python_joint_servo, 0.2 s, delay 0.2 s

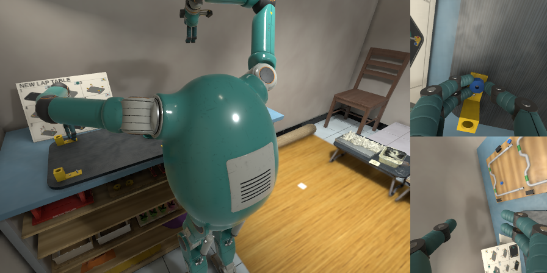R joints 155 63 -82 116 96 -104 -83, 397 -127 1340, 75 -24 -62, -59 18 -79, 69, tips 0 -44 145, 12 43 147, -12 43 147. L joints 80 65 -68 58 -93 84 -159, 580 450 890, 0 8 -100, -99 -17 -2, 15, tips 0 16 146, 12 -15 146, -12 -16 146. Torso joints 466. Base. Camera -549 377 1466, 72 -44 -54, -53 -85 -1
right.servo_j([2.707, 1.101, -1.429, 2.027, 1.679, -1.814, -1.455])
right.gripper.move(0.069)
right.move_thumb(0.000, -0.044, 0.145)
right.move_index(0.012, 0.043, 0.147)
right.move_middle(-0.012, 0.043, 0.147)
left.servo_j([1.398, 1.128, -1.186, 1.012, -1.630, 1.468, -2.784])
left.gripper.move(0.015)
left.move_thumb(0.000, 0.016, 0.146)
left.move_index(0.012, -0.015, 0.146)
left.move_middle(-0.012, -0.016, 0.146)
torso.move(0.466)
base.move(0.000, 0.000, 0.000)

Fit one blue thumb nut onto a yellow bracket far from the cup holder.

right.servo_j([2.706, 1.101, -1.429, 2.027, 1.679, -1.813, -1.454])
right.gripper.move(0.070)
right.move_index(0.012, 0.043, 0.146)
right.move_middle(-0.012, 0.043, 0.146)
left.servo_j([1.409, 1.124, -1.176, 1.009, -1.643, 1.489, -2.146])
left.gripper.move(0.026)
left.move_thumb(0.000, 0.023, 0.145)
left.move_index(0.012, -0.021, 0.146)
left.move_middle(-0.012, -0.022, 0.146)
